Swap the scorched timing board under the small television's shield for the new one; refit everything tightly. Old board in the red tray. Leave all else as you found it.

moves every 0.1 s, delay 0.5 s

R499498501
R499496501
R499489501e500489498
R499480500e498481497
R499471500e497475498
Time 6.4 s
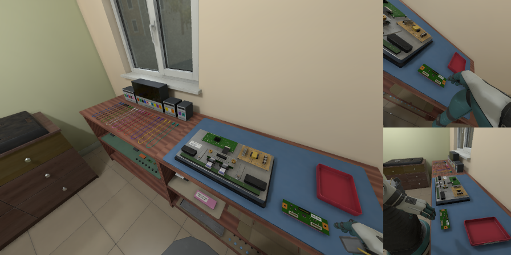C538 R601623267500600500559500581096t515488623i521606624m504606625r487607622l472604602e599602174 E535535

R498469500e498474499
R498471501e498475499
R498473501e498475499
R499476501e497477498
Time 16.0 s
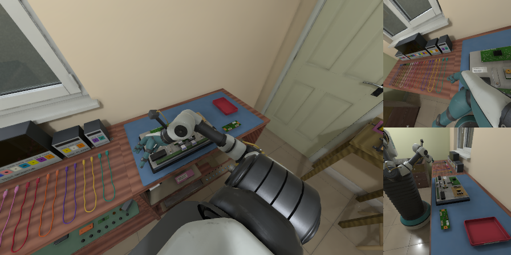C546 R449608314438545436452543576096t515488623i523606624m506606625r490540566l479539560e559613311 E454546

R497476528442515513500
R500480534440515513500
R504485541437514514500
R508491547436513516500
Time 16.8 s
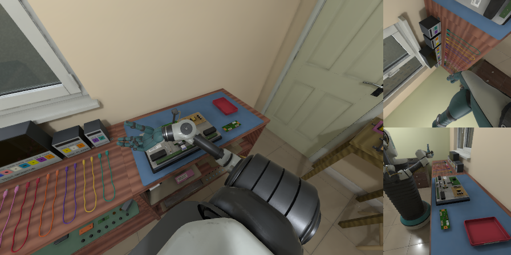C546 R442584326418445484444583496096t515488623i523606624m506606625r490540566l479539560e557622299 E454546

R523520559438516526500
R522521553444516525500
R520521546449515524500
R517521539454515522500
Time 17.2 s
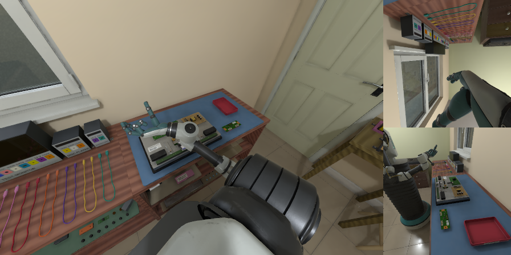C546 R447583349436442550424541450096t515488623i523606624m506606625r490540566l479539560e555625293 E454546

R514520533458515521500
R511519526462514518500
R509518521464513516500
R507518515466512514500
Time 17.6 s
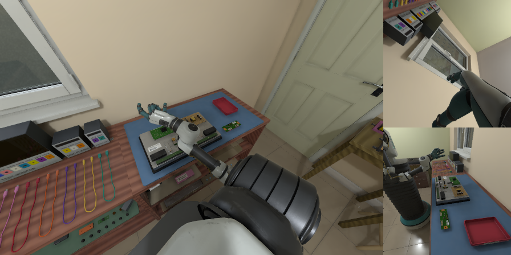C546 R457592374463488592413471461096t515488623i523606624m506606625r490540566l479539560e552628290 E454546

R505518510468512512500
R504518505470511509500
R503519501472509507500
R503519498474507504500
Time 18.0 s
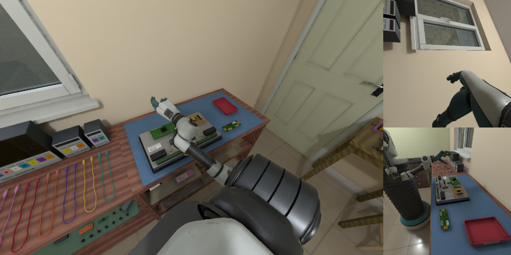C546 R465603388477534591423436505096t515488623i523606624m506606625r490540566l479539560e547629291 E454546

R504518496475507502500
R504517493477506500500
R505516491479505499500
R506515490481504497500
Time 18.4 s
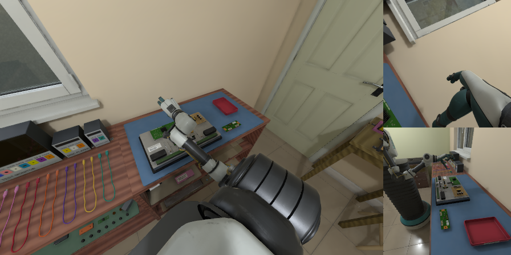C546 R467613392481567571439435545096t515488623i523606624m506606625r490540566l479539560e541628294 E454546

R507514490482503496500
R507512489484503495500
R508510489486502495500
R507508489487502495500
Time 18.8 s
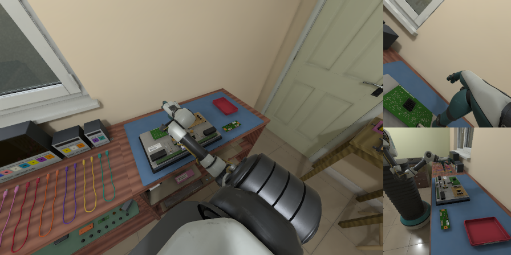C546 R469622390483587547447452570096t515488623i523606624m506606625r490540566l479539560e539627299 E454546

R507507490488501495500
R507506490490501495500
R507504491492500496500
R506502492493500496500
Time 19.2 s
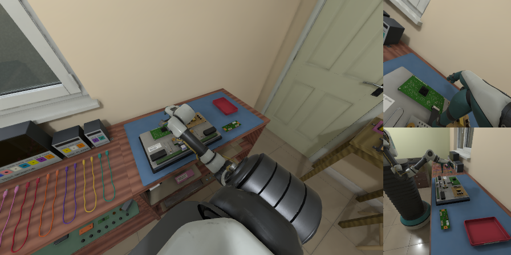C546 R472628386488596525449473581096t515488623i523606624m506606625r490540566l479539560e538625302 E454546

R504501494494500497500
R503501495496500497500
R502500496498500498500
R501500497499500499500
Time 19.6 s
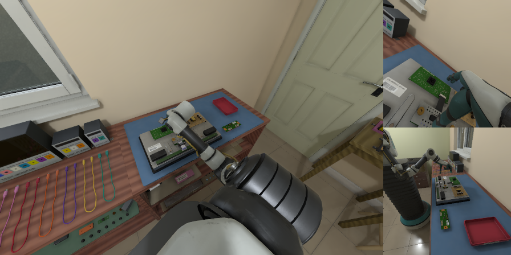C546 R475632381495599509449490586096t515488623i523606624m506606625r490540566l479539560e538624304 E454546

hold
hold
hold
hold
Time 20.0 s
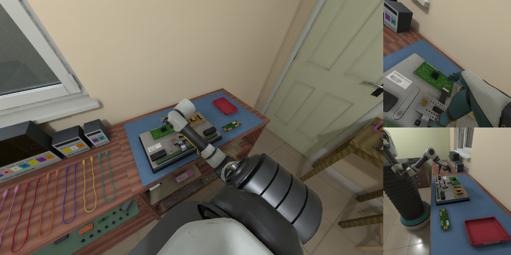C546 R477633379499600501449498586096t515488623i523606624m506606625r490540566l479539560e539623306 E454546

hold
R499497498
R499496498
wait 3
R497508496t500508501i501489501m500492500
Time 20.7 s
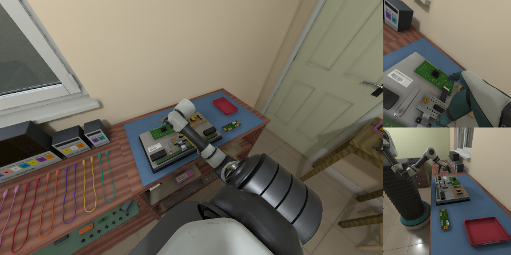C546 R478634378500600500449500586096t515488623i523606624m506606625r490540566l479539560e539623306 E454546

R494519493t500512501i501485501m500488500
R491531489499501500500t500512501i500486501m500488500
R490535488t500512500i500489500m500488500
R492534490t500512500i500488500m500488500
R495526494t500513500i500490500m500488500
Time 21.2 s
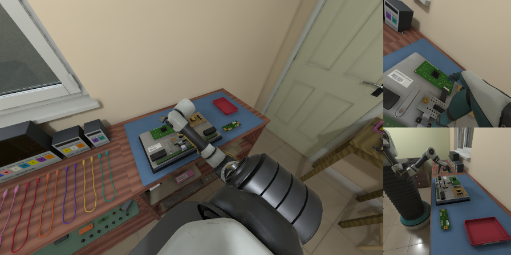C546 R478633378500600500449500586096t515488623i523605624m506606625r490540566l479539560e538623306 E454546

R498514497t500512500i500489500m500488500
Rt500511500i500495500m500489500
Rt500503500i500494500m501495500
Rt500502500m501496500
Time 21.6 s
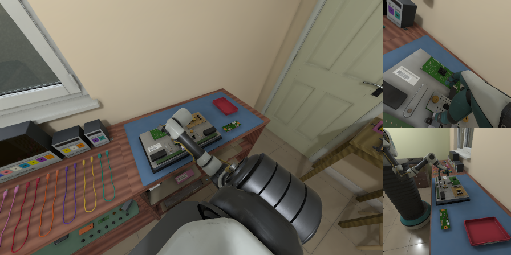C546 R474645374500600499450501587071t515503624i524587626m506591625r490540566l479539560e535627299 E454546

Rt500499500i500499500m500499500
Rt500509499i500496499m500495499r500500498l500501498
R500498499500510500500t500503500i500498500m500498500r500500499l500500499
R500498499500528500500t501512498i499494499m500494498r500500498l500501498
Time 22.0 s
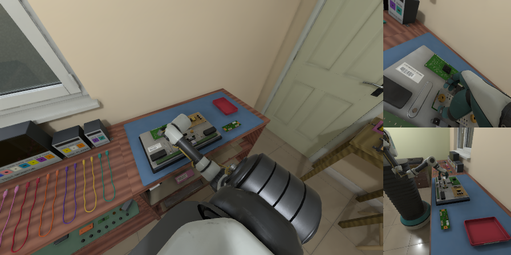C546 R474651374500600499450500587043t515518624i524576626m506576625r490540566l479539560e533629295 E454546

R499499499500543500500t500498500i500502500m500501500r500500501l500500501
R498499499500549499500
R498499499500550499500
R499498499500550499500m500502501
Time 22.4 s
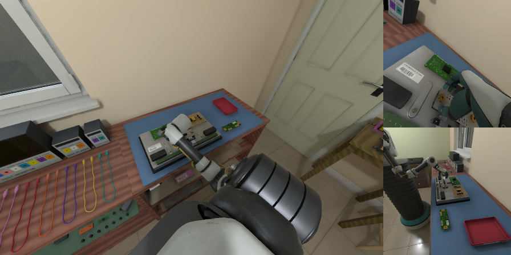C546 R474651374500600499450500587036t515521624i524572625m506573625r490540566l479539559e533629295 E454546

R500501499501540499500
R501505499501523499500
R502509499
R501509498
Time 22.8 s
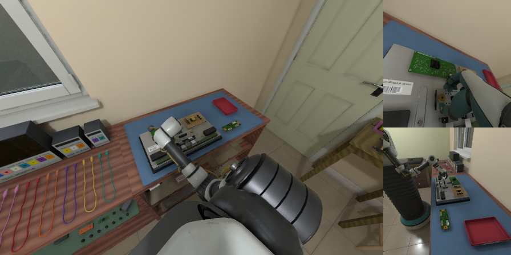C546 R474651374499600499502501600035t515522624i524572625m506572625r490540566l479539560e520631289 E454546

R501506498
R500503498
R500500499
hold
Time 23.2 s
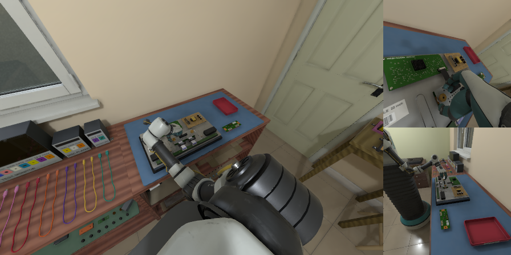C546 R474652374500600500545500589038t515521624i524573625m506574626r490540566l478539560e507629289 E454546

hold
Rt500505500i500495500m500494499
Rt500511500i500489500m500488499
Rt500511500i500489500m500488500
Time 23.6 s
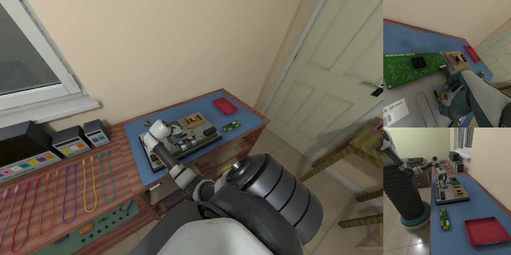C546 R474655374500600500545500589038t515521624i524573625m506574626r490540566l478539560e507629288 E454546

Rm500494500
Rt500503499i500498499r500500499l500500499
Rt501510497i499497499m500497498r500500497l501500497
Rt502517494i499493497m499493496
Rr500500497
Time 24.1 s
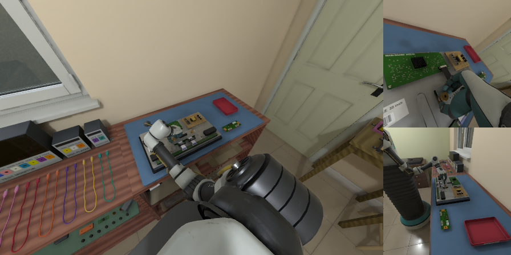C546 R474655374500600500545500589024t515527624i524566625m506566625r490540566l478539560e508629288 E454546

Rt502517495i499491498m499492497r500500497l501500497
hold
R500498500500498500500i498492498m500493498r500500497
R500498499500488500500r500501497l500500498
R500498499500475500500
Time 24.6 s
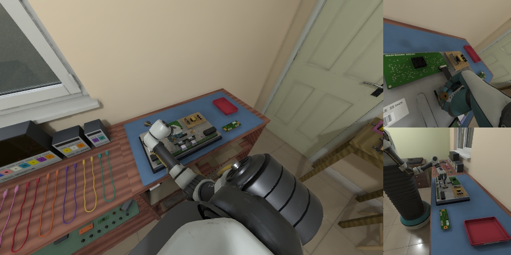C546 R474655374500600500545500589015t515532623i524562625m506562624r490540564l479539558e508629288 E454546

R500498499500467500500t502517494r500501497l500501498
R500498499500465500500
R499498499500465500500
R499498499500465501500t500517494i499491497r500501499l500501499
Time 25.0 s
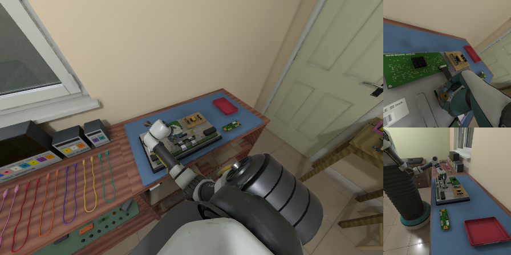C546 R474655374500600500545500590014t515532624i524561625m505560624r490540561l479539555e508629288 E454546

R499498499500465501500
R499498499500465501500
R499498499501465500500t499516494r499501499l500501499
R499498499500466500500
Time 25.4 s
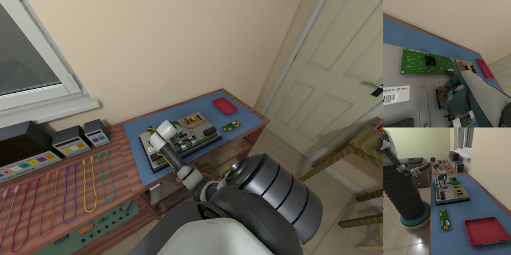C546 R474655374500600499509501600013t516532624i523562625m505560624r490541558l479540553e516631287 E454546

R499498499500466501500
R499498499500467501500
R499498499500478501500
hold
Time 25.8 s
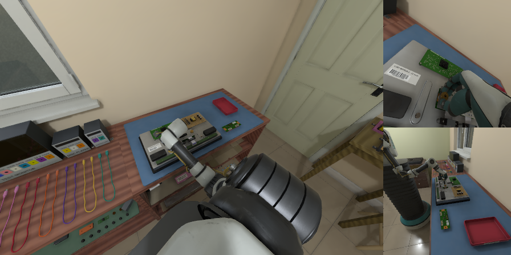C546 R474655374500600499463501593013t516532624i524561625m505560624r490542557l478541552e530631291 E454546

hold
R499498498500500500500
hold
Rt500508498i499496499m500497499
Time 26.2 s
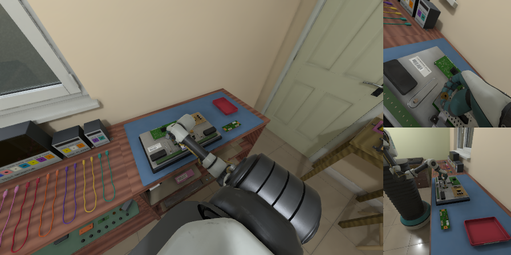C546 R474655374500600500426500567013t515532623i524561625m506560624r490542556l478542551e541626299 E454546

R499498499t501500500i500499500m500499500
Rt500498500i500502500m500502500
Rt500496500i500504500m500504500
Rt500490500i500512500m500512500r500499502l500499501
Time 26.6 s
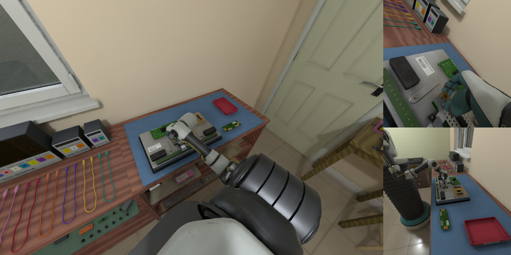C547 R474655374500600500420500560013t514532623i524561625m505560624r490542556l478542551e543625300 E454546

Rt500487500i500512500m500514500r501497503l500500503
Rt501491500m501510500r500499506l500499503
Rr500499504l501498506
Rr500500503
Rr500500502l500500503
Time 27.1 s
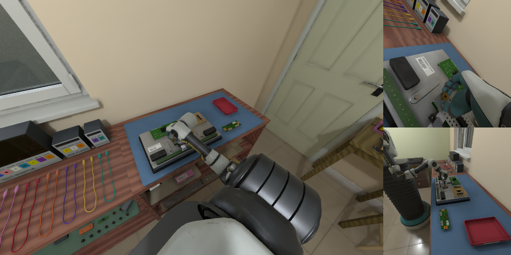C546 R474655374500600500420500560020t514529624i524564625m505564625r490542556l478542551e543625300 E454546

R500499499500511500500r500500502l500500502
R500499499500531500500r500500502
R498498500500539500500r500500502l501499502
R495497503500527500500r500500502
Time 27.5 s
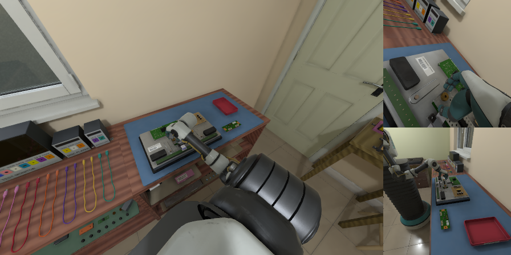C546 R474655374500600500420500560042t515518624i524575625m506575625r490540561l478540556e543625300 E454546

R494497507r500500502
R495498508500502499500
R497498509
R501498509
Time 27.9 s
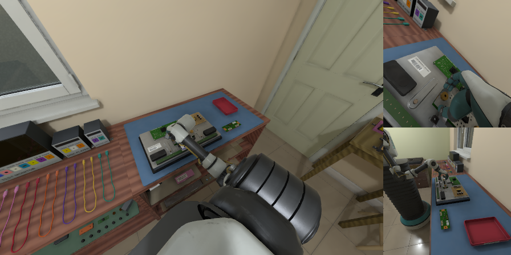C547 R474655373499600499437500578042t515518624i524575625m506575625r490540564l478540559e540627297 E454546

R503498511t500502500
R501498512t498505500
R498498512t498507500
R493498511t499510500
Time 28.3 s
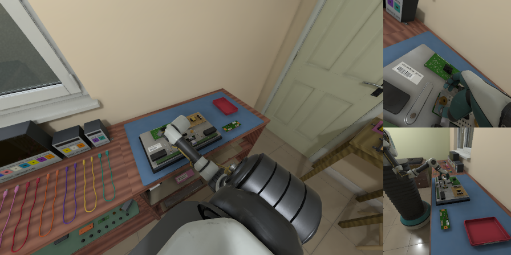C546 R472655376500600499450500587043t515517624i524575625m506575625r490540566l479539560e532629295 E454546

R489498508t501511500
R485498504t503510500
R485498498t505508500
R487498492t506505500
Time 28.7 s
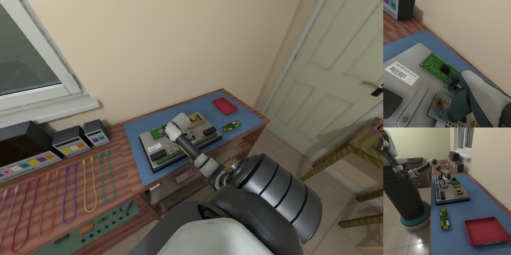C546 R473655381500600499450501587049t514511624i524575625m506575625r490540566l479539560e531628298 E454546

R492498488t505501500
R499498487t501497500
R504499487t499495500
R508499489t498493500
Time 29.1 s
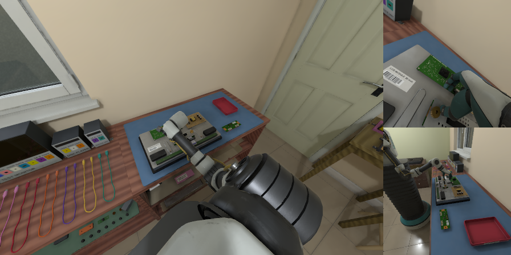C547 R469655383500600499450500587038t511522624i524575625m506575625r490540566l479539560e527627300 E454546

R510499492t497490501
R513499496t495488501
R514499500t493487501
R513500505t490488501
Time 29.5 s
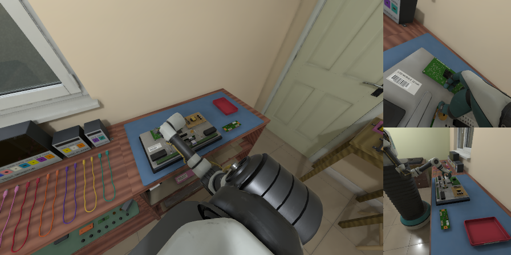C546 R467654380500600500450500587034t517526624i524575625m506575625r490540566l479539560e525628297 E454546

R510499509t489494500
R504499511t492500499
R498498510t498504500
R493498508t503506500
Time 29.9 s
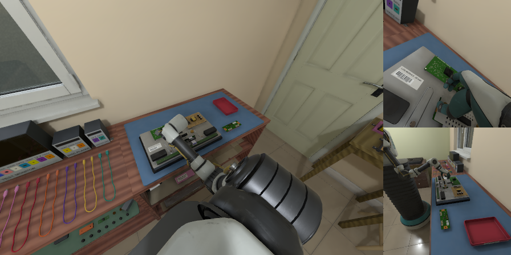C546 R470654377499600499450500587039t522521624i524575625m506575625r490540566l479539560e529629296 E454546

R489498506t504506500
R487498503t505506500
R486498498t507506500
R487498492t509505500
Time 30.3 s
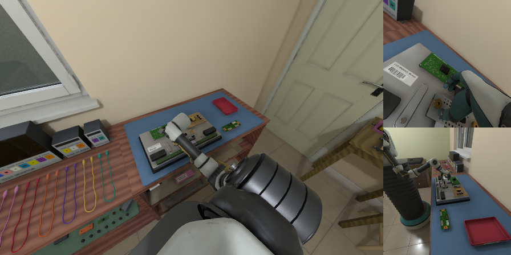C547 R473655381500600499450500587048t511512624i524575625m506575625r490540566l479539560e531628298 E454546

R490498488t511503500
R495498484t512499501
R503499485t507496501
R508499488t503495501
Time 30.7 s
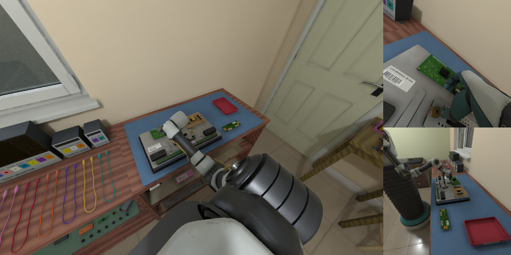C547 R470655383500600500450501586044t508517624i524575625m506575625r490540566l479539560e527627300 E454546

R511498493t497497500
R511499497t494497500
R511499501t492497500
R510498506t491498500
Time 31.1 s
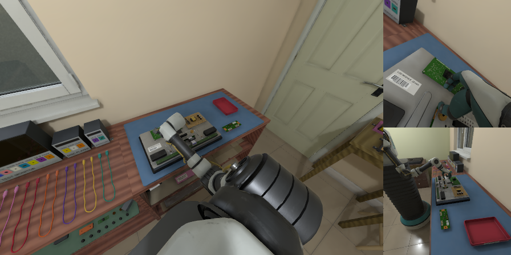C547 R467654379500600499450500587038t519522624i524575625m506575625r490540566l479539560e524628297 E454546

R508498510t490500500
R504498512t490504499
R498498512t493507499
R493498509t498507499
